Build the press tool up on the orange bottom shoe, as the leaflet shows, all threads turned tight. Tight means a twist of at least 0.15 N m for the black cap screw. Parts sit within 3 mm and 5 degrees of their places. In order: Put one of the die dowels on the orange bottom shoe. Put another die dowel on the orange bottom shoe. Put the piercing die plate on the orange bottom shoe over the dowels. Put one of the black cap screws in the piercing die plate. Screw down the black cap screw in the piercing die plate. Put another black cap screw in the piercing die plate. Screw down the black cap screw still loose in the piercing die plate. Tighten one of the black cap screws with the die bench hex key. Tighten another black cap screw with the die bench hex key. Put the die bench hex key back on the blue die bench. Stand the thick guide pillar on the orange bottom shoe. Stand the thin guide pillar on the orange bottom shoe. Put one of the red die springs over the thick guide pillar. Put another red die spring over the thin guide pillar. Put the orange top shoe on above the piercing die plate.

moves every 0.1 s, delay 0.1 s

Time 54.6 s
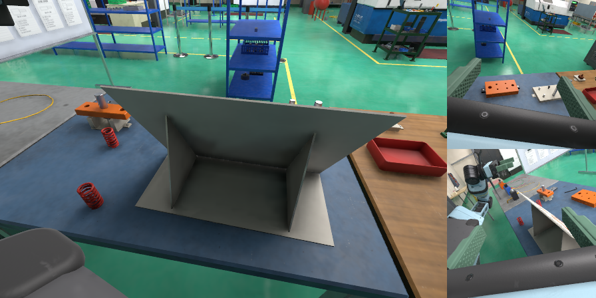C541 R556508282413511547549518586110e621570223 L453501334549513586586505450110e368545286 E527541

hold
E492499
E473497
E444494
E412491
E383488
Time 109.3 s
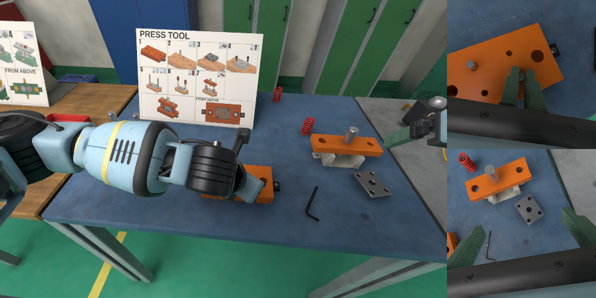C546 R596564313515583553596500473110e640551238 L519604320539580545576500435009e421555303 E507546

hold
hold
hold
hold
hold
R503515508500494500500 L485487502500496501500
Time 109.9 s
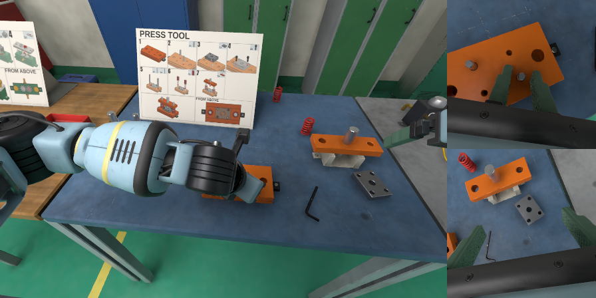C546 R596564313515583553596500473110e640551238 L519605320539581544576499435028e420555303 E507546

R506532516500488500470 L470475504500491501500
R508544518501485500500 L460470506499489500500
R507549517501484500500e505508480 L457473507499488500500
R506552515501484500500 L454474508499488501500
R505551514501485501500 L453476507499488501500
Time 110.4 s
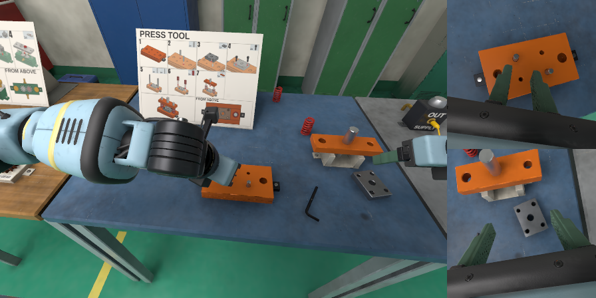C546 R599584321502583555600499496080e642556231 L501592323530581550586499449028e409548301 E507546

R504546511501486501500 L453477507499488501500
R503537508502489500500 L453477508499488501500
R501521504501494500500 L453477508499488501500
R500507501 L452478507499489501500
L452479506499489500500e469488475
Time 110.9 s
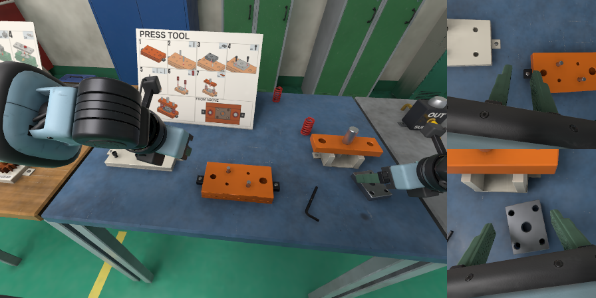C546 R601602325492583556599500515080e642560227 L478581326519582553594500467028e390541291 E507546

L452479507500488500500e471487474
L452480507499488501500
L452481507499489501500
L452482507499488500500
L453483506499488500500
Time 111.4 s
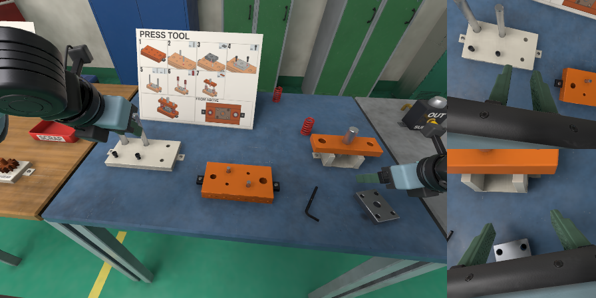C546 R601602326492582556599500515080e642561227 L449569330506583555599500489028e375536277 E507546

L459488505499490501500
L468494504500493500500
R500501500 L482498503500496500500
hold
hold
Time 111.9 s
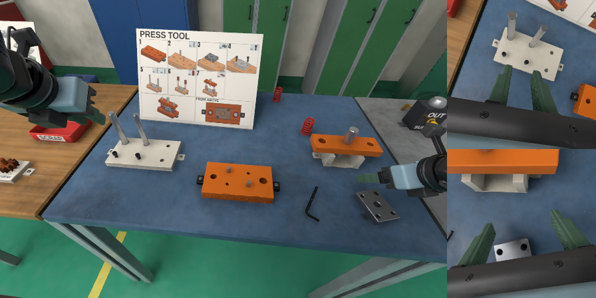C546 R601602326492582556599500515080e642561228 L433565332499584554600499503028e367536267 E507546

hold
R495500485499498500500
R490500469
R489500462498498499500
R490500465498497499500
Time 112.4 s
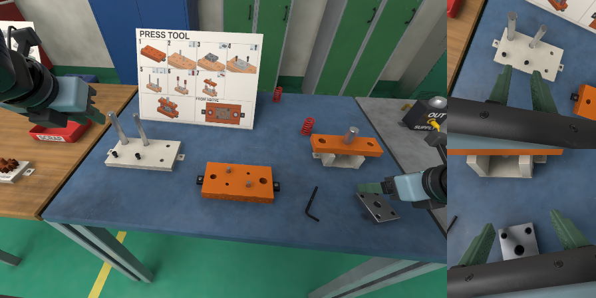C546 R598603317491583555599500517080e644558223 L433564332499584554600500503028e368536267 E507546

R493500479498498500500
hold
R500501500
hold
hold
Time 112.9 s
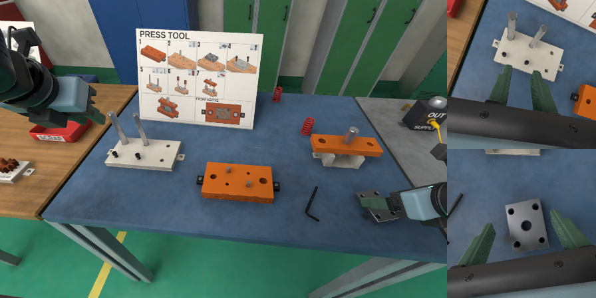C546 R596603310490584553598500519080e645555218 L433565332499584554600500503028e367536267 E507546

hold
R502508501500501500500
R504516501
R503517500
R501514500
R500508500
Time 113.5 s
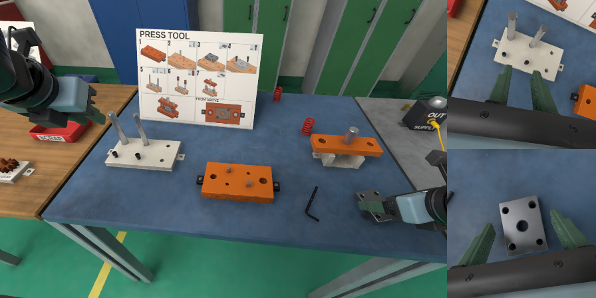C546 R597608310491584553598500518080e645556217 L433564332499584554600500503028e367536267 E507546

hold
hold
R500500500500501500460
R500500500500501500460
R499500500500500500460
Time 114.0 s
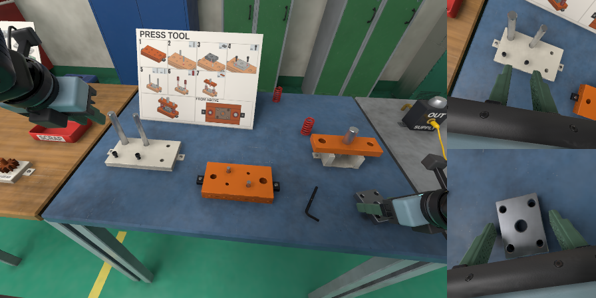C546 R597610310491584553598500517069e645557217 L433564332499584554600500503028e368536267 E507546

R500500500500500500460
R500500500500500500490
R500500500500500500490
R500500500500500500490
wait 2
R485486503500491500500
R468474506500482500500e497501518
R455470510501478500500
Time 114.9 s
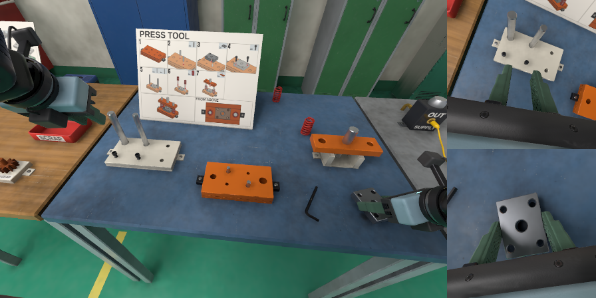C546 R592607311486585551597500526058e644557219 L433564332499584554600500503028e367536267 E507546

R449475510501478500500
R446482510501478500500
R446486510501477500500
R445489510501477500500
R444490510501478501500
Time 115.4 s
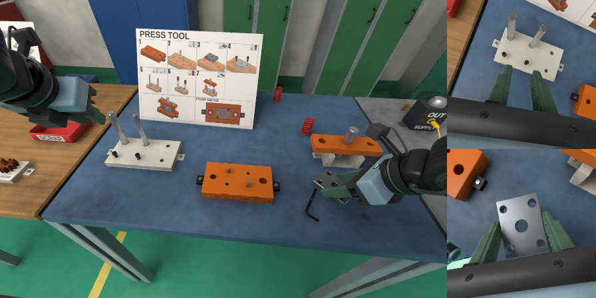C546 R564597316467585541577499564058e638564238 L433564332498584554600500503028e367536267 E507546

R445492509500478501500e472507543
R446493509500478500500e470504542
R446494509501478500500e466504541
R446496509501478500500e463504538
R446497509501478501500e459502536
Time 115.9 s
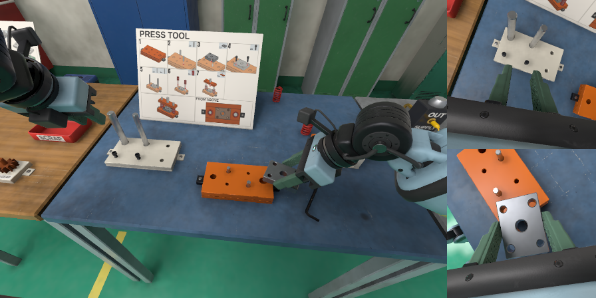C546 R534594321453585524544500590058e621568261 L433564332498584554600500503028e367536267 E507546

R448499508501478501500
R456503506501481500500
R466504505501485500500
R482503503500492501500
R495500501
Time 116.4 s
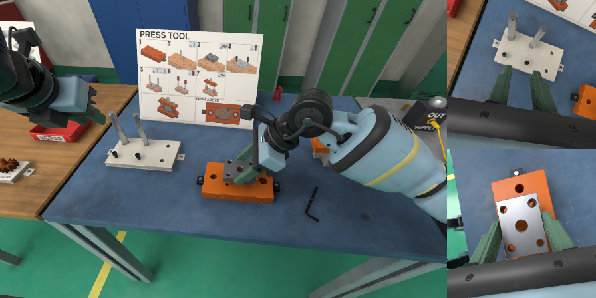C546 R511596325447584507511499599058e601570277 L433565332499584554600500503028e368536267 E507546

hold
hold
hold
hold
R502503502
R503507503500500499500
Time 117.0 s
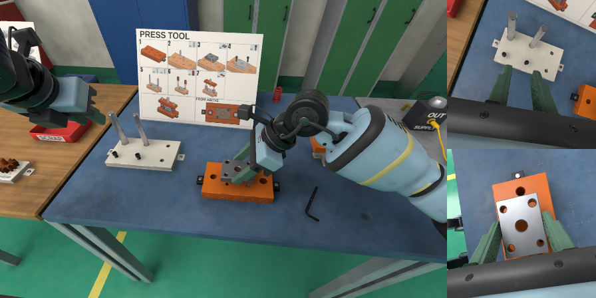C546 R511596325446584507511499599058e600570278 L433565332499584554600500503028e368536267 E507546

R503508502
R501506501
R500507500
R500507500
R500506500
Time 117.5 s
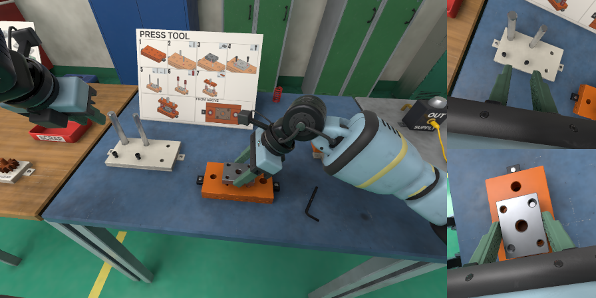C546 R511601327447585507511499599058e599572277 L433565332499584554600500503028e368536267 E507546

R500505500
R500503499
hold
hold
R500502500500500500522
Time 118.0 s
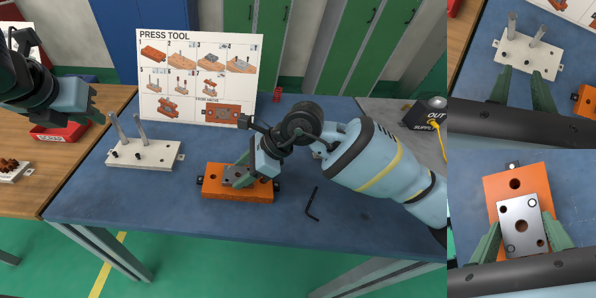C546 R511603327447585507511499599058e599573277 L433565332499584554600500503028e367536267 E507546

hold
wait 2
R500500500
L500500500
hold
hold
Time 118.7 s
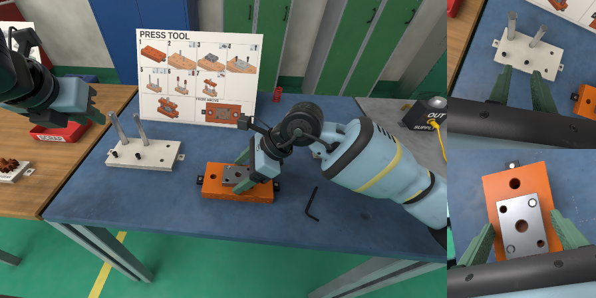C546 R511604327447585507511499599080e599573277 L433565332499584554600500503028e368536267 E507546

R513483499500512500500 L504514508492502500500
R527466497499524500500 L509529517483504500500
R538462496500529501500 L511541520479505500500
R545468495500530501500 L510547518479505501500e523508528
R549472494500530500500 L508550516479504501500e525509528
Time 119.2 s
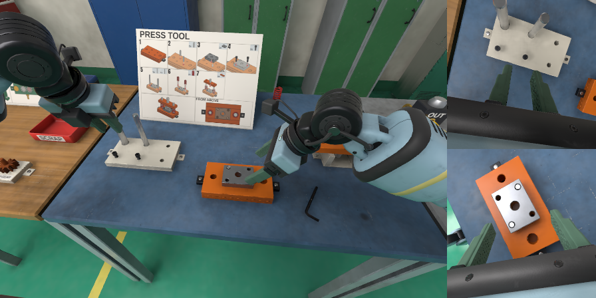C546 R524591325452584524544499590080e609569272 L436578339501595533600500497028e373539275 E507546

R551473493500530500500 L508549514480504501500
R552476493499530500500 L506543510482504501500
R553476493499530500500 L504533507486504501500
R554478492500530500500 L502520503492502501500
R555479491500530500500e524482473
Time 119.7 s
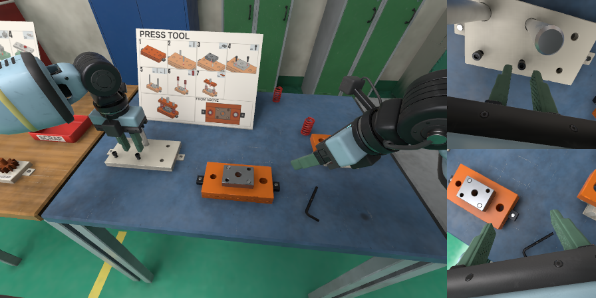C546 R552577321472584546585500552080e626561259 L440601345500600500599500490028e386545288 E507546

R555480490500530500500e521481474
R556481490500531500500
R557483490500531500500
R556484490499530500500
R548490491499525499500
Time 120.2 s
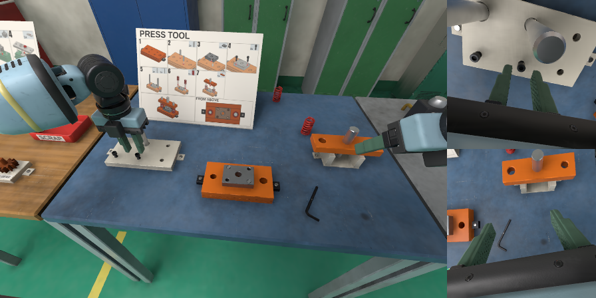C546 R582566315501583555600501498080e637552244 L440601345500600500599500490028e387545289 E507546

R538495493500520499500
R522499496500512500500
hold
hold
hold
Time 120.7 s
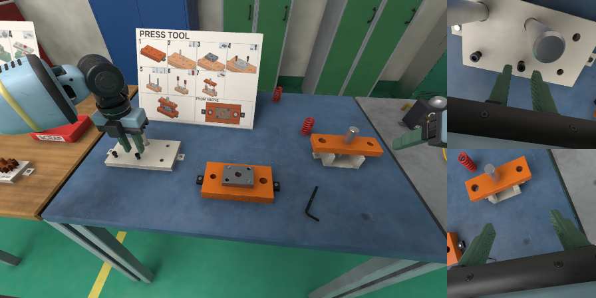C546 R596564313514584553596501473080e641550237 L440601345500600500600500490028e387545289 E507546

R500500500
L500501500
L500509501
L499517501
L499513501
L500504500
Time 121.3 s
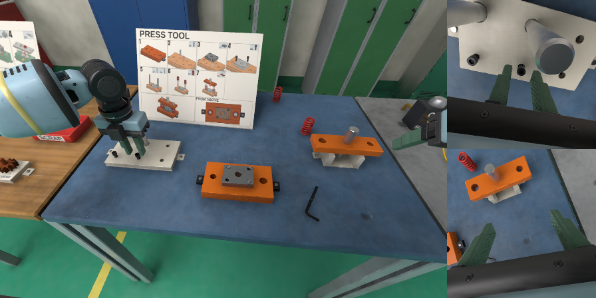C546 R596564313514584553596501473080e641550238 L440603345500600500600500490028e387547289 E507546

hold
L501500500500501500472
L500500500
L500500500500500500500
hold
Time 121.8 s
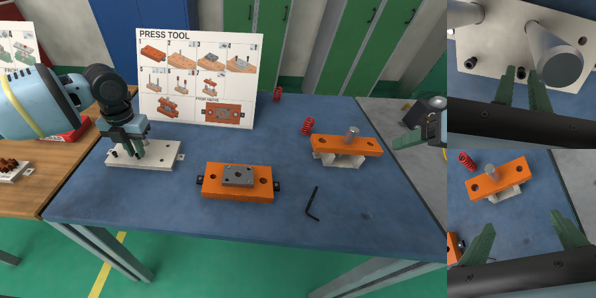C546 R596564313514584553596501473080e641550237 L440605345500600500599500489012e387548289 E507546

hold
hold
L500491500
L501482500500496500500e500490500
L508477498500478500500e503487503
L516477497500459500500e507489506
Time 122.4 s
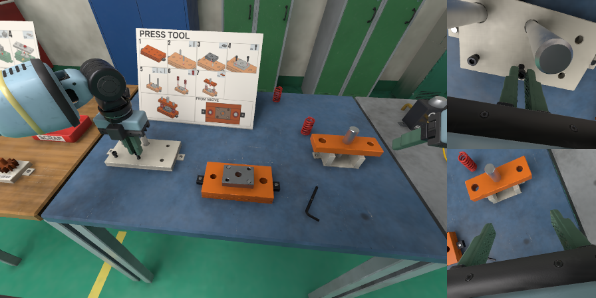C546 R596564313514584553596501474080e641550237 L440602345500600500600500492011e387546289 E507546

L523482495499451500500e511493508
L527485495500451500500
L530490494500450500500
L530493494500450500500
L531494494500451499500e517496510
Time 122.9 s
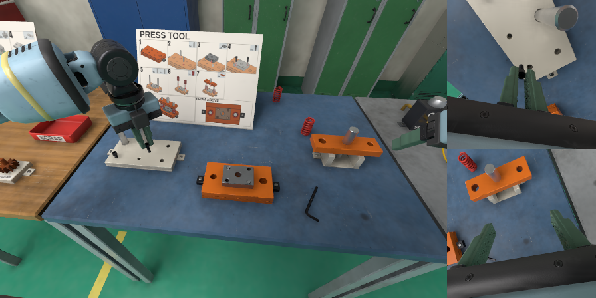C546 R596564313514584553596500473080e641550238 L452593342500600500572500569011e393542293 E507546

L531494494500450499500e518494510
L530495494499450500500e519496510
L530497494499450500500e522498511
L531497494500449500500e522498510
L532497494500448500500e522497509
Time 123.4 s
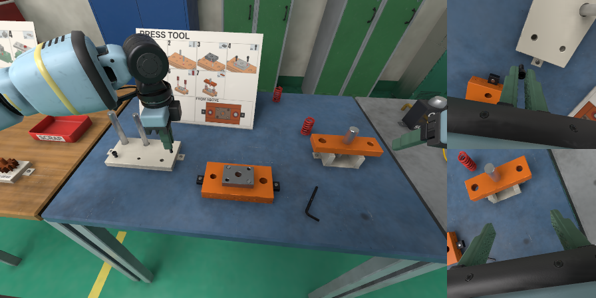C546 R596564313514584553596500473080e641550238 L468590339500600499488501599011e403540299 E507546

L532498494500448499500e522498508
L533498494500448499500e524498508
L533499494500448500500e525498507
L532500493500448500500e526499507
L532499493500447499500e526498506
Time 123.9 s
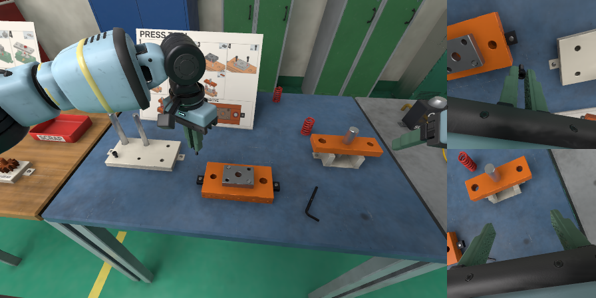C546 R596564313514584553596500473080e641550238 L484589336500600500417500555011e416539303 E507546

L532501493500447499500e526498505
L533500494500447500500
L532501494500448500500
L532502494500448499500
L532503493500448499500e528500501
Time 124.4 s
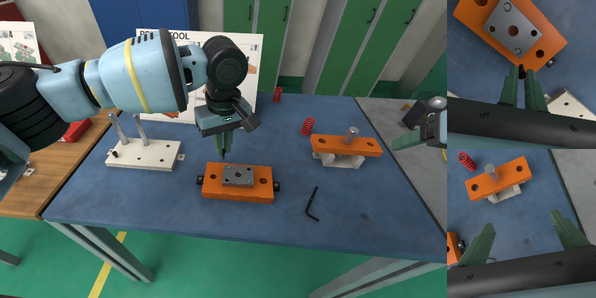C546 R596564313514584553596500473080e641550238 L503589332500600500412500453011e431539306 E507546

L531505494500449500500e529499500
L529507495500451500500e527501499
L520507496500465500500
L508503498500484500500
hold
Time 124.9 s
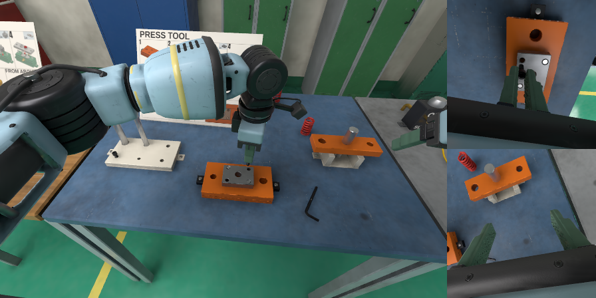C546 R596565313514584553596501473080e641550238 L518592329499600500479500402011e445539306 E507546

hold
L500501500
L501505500501500500500
L501510500
L500510500
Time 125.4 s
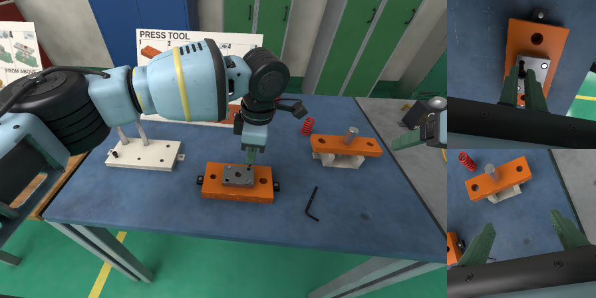C546 R596565313514584553596501473080e641550238 L519593329500600500482500402011e445540306 E507546

L500508500
L500508500500499500500
L500510499
L500509500
L500507500
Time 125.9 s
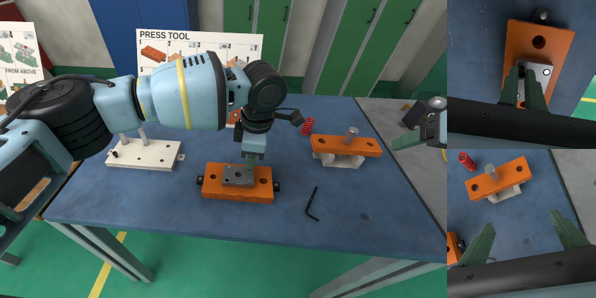C546 R596565313514584553596501473080e641550238 L519598329500600500483500402011e445543306 E507546

L500504500
hold
hold
L500501500500523500500
L500501500500545500500e499498500
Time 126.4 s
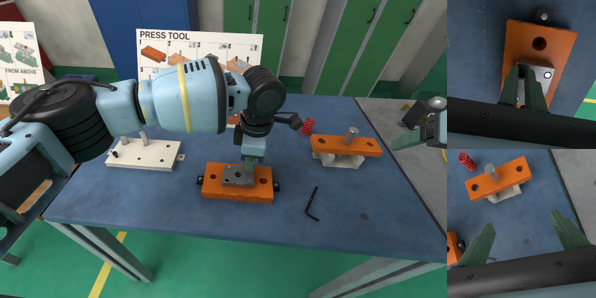C546 R596565313514584553596501473080e641550238 L519600329500600500483500402011e445544306 E507546

L500501500500553500500
L499501500500554500500
L499501500500554500500e500500501
L499501500500554501500
L499501500501554501500
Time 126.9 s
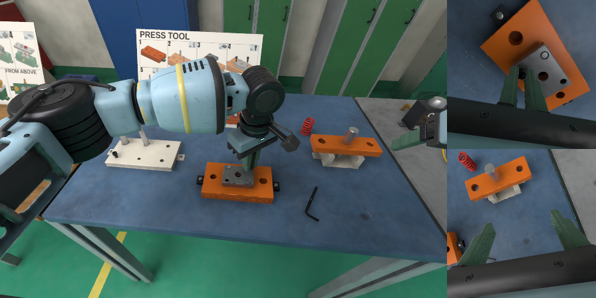C546 R596565313514584553596501473080e641550238 L519600329500600500416501446011e445544306 E507546

L499501500501554501500e500499500
L499501500500554501500
L499501500500554501500
L499501501500554501500e501499500
L499501501500554501500
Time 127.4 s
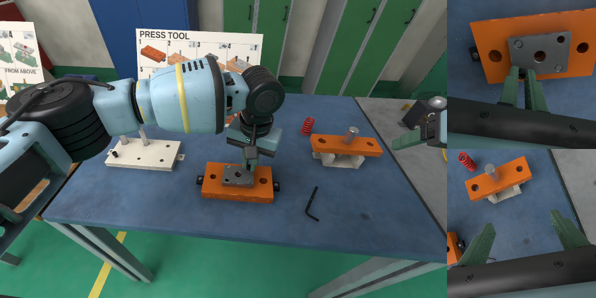C546 R596564313514584553596501473080e641550238 L519600329500600501414500551011e445544306 E507546

L500501501500554501500
L500501501500554501500e501499500
L500501501501554501500
L500501501501555501500
L500501501500555500500e500499500
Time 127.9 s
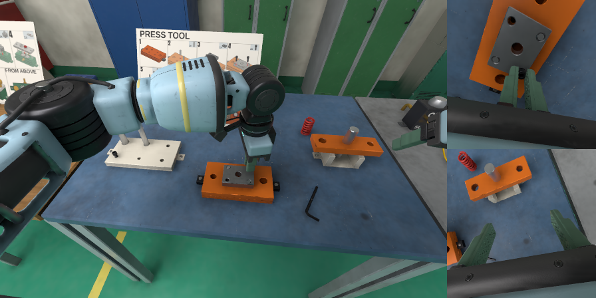C546 R596564313514584553596500473080e641550238 L519600329500600500497500600011e445543306 E507546

L500501501500554500500
L500501501501554501500
L500501501501554501500e501500500
L500501501500554500500
L500501500500554500500
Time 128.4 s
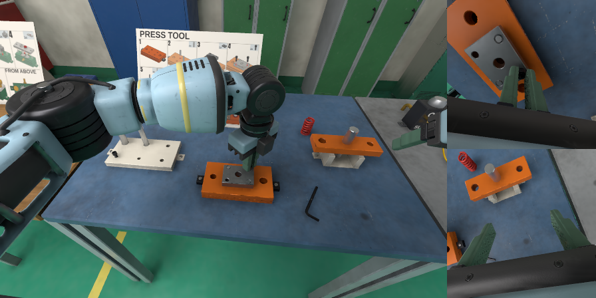C546 R596564313514584553596501473080e641550238 L519600329500600501583500556011e445543306 E507546

L500501500500554501500e502499500
L500501500501554501500
L500501500501554500500
L500501500500550500500e500499500
L500501500500532500500
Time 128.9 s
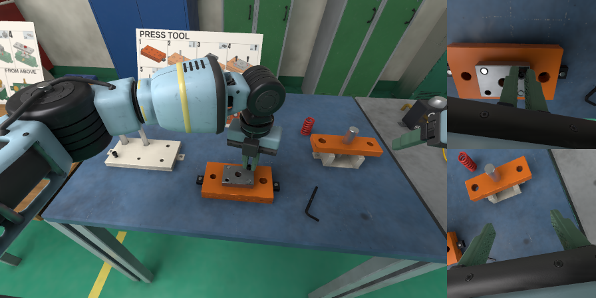C546 R596564313514584553596501473080e641550238 L519600329500600501592500460011e445543306 E507546

L500501500500512500500
hold
hold
L500501500500499500510
L500501500500499500509
